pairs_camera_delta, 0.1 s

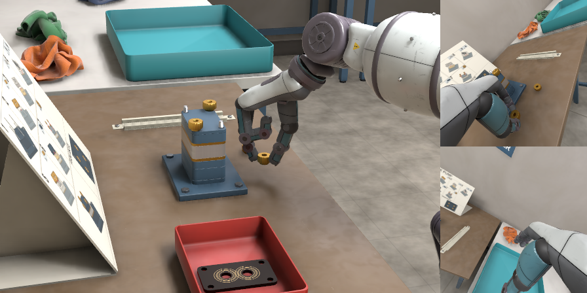R 56 -595 1699, -1 92 40, -99 4 -12, 119, tips 21 -14 152, 30 130 154, 6 130 155. L 79 12 1302, -1 92 40, 94 14 -30, 7, tips 21 -39 153, 23 -79 155, 9 -55 79. Camera 585, 1 -92 -40

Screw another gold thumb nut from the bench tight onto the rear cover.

R: position x=+0 y=+0 z=+0 | L: position x=+0 y=-36 z=-15 rotation rx=+0.0 ry=+0.1 rz=+0.0 grip=-7 thumb thumb_x=+2 thumb_y=-15 thumb_z=-4 index index_x=+3 index_y=+15 index_z=-4 middle middle_x=+0 middle_y=+0 middle_z=-1
